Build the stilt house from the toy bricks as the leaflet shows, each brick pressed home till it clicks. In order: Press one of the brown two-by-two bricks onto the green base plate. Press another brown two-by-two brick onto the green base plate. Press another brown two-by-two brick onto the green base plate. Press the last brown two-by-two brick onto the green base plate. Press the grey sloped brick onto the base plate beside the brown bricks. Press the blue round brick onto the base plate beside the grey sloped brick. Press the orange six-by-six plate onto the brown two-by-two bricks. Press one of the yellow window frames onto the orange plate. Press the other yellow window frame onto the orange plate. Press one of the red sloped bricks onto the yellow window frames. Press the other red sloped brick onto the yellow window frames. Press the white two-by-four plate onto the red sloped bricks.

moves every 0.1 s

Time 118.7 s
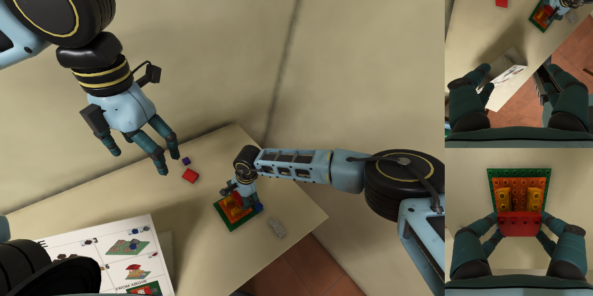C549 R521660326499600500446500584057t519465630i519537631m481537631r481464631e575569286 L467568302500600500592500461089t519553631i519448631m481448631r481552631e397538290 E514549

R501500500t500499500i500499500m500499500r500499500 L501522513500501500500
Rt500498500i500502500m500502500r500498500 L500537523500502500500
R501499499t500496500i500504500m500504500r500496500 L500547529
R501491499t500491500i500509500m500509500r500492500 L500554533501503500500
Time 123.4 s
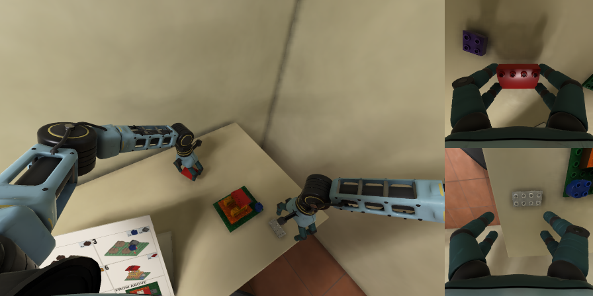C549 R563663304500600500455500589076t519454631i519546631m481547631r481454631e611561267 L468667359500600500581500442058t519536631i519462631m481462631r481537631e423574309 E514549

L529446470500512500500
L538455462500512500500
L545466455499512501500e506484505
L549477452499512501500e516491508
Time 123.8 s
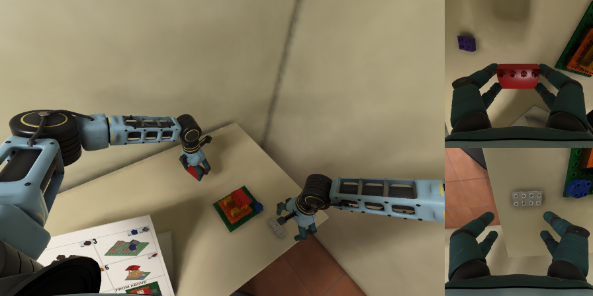C549 R563663304500600500455500589076t519454631i519546631m481547631r481454631e611561267 L479651349500600501573500432058t519536631i519462631m481462631r481537631e420567309 E514549

L552486449499512500500e521494509
L553492448499513500500e528499510
L553497448499512500500e534503510
L552502448499512500500e537506509
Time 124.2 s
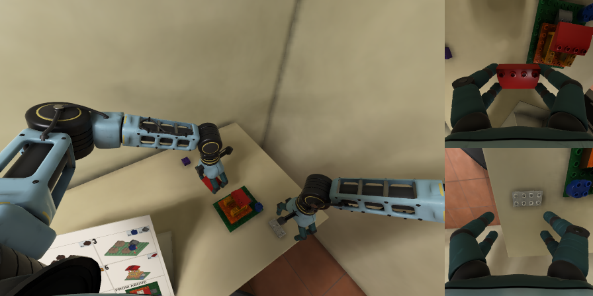C549 R563663304500600500455500589076t519454631i519546631m481547631r481454631e611561267 L496648333500600500563501423058t519536631i519462631m481462631r481537631e427565312 E514549

L547507453500511500500e537509507
L538514462500510499500e533513504
L525515473500507499500e524511502
L514511485
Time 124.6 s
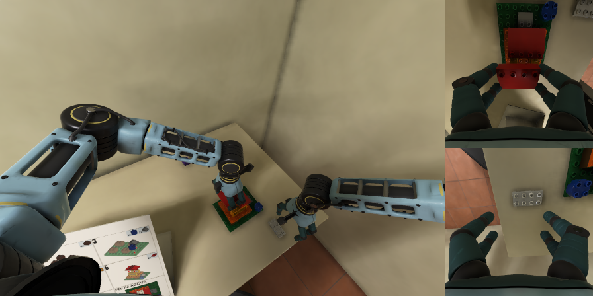C549 R563663304500600500455500589076t519454631i519546631m481547631r481454631e611561267 L509651320499600500554501416058t519536631i519462631m481462631r481537631e438568314 E514549

L505505493
hold
hold
L498508499500501500500
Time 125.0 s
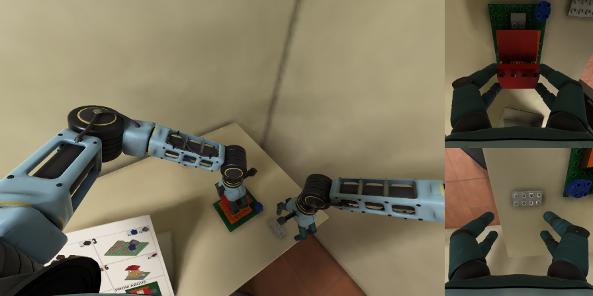C549 R563663304500600500455500589076t519454631i519546631m481547631r481454631e611561267 L510653319500600500553500415058t519536631i519462631m481462631r481537631e439569314 E514549

L498515499
L499517500
L500512500
L500508500
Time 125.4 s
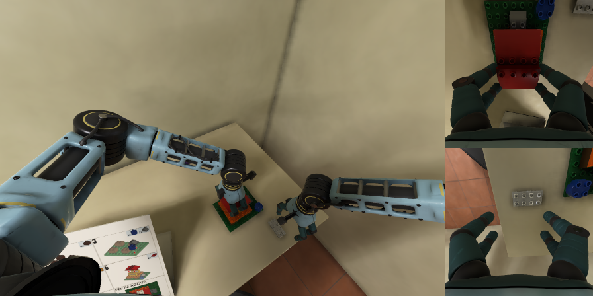C549 R563663304500600500455500589076t519454631i519546631m481547631r481454631e611561267 L510657319500600500552500415058t519536631i519462631m481462631r481537631e440571314 E514549

L500505500
hold
L499503499
L499503499
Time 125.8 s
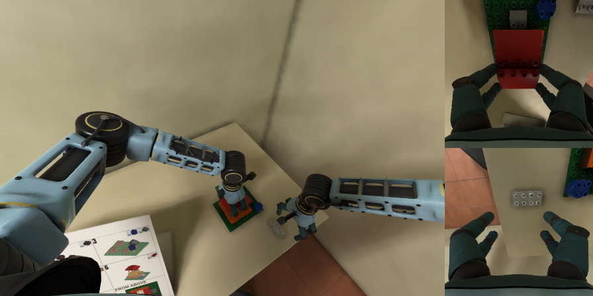C549 R563663304500600500455500589076t519454631i519546631m481547631r481454631e611561267 L510659319500600500553500415058t519536631i519462631m481462631r481537631e441572314 E514549

L499503499
L500502499
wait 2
L500504499t500484497i500526495m500525495r500475495
L500506499t500474494i500539488m500539488r500462488
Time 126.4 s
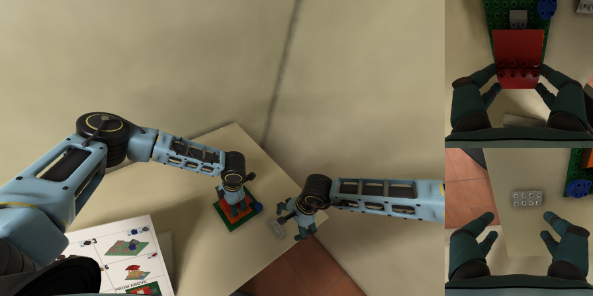C549 R563663304500600500455500589076t519454631i519546631m481547631r481454631e611561267 L510659319500600500553500415057t519536631i519462631m481462631r481536631e441573314 E514549

L500509499t500472492i500543485m500543485r500458485
L499510500t500472492
L499509500
L499509500i500544485
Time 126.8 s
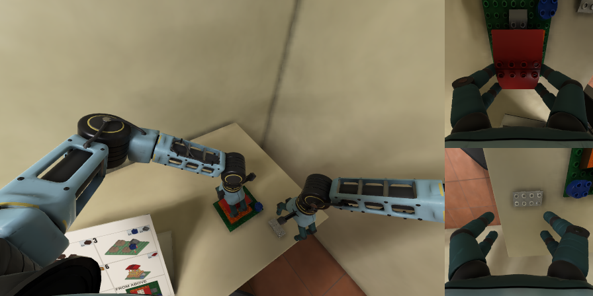C549 R563663304500600500455500589076t519454631i519546631m481547631r481454631e611562268 L510660320500600501553500415056t519535630i519462631m481462631r481535631e441573314 E514549

hold
hold
L499507500
L499504500
hold
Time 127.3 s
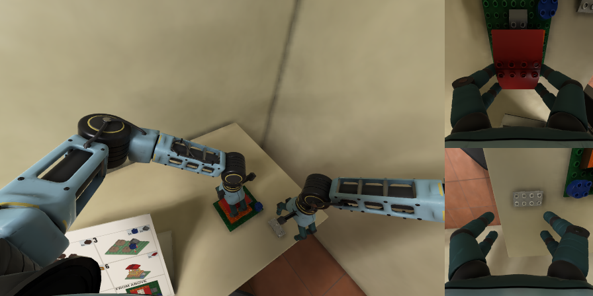C549 R563663305500600500455500589076t519454631i519546631m481547631r481454631e611562268 L510660320500600500553500415056t519535630i519462631m481463631r481535631e441573314 E514549

hold
hold
R497499499500512500500t500507500i500493500m500494500r500506500 L499502500t500479495i500534491m500534491r500467491
R495500499500524500500t500513500i500487500m500488500r500512500 L499500500t500493499i500512499m500512499r500488499
